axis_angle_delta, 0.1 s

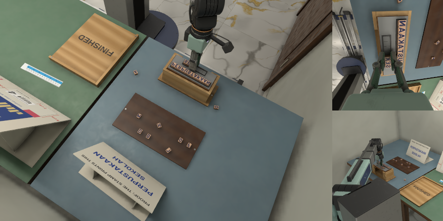R 509 -528 110, 11 -13 -99, -1 -99 13, 15. Camera 603 -979 743, -13 36 -92, 86 50 7

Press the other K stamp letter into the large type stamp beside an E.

position: 0.0 0.0 -0.1; rotation: -0.75 -0.66 -0.04 0.1; gripper: 3.0
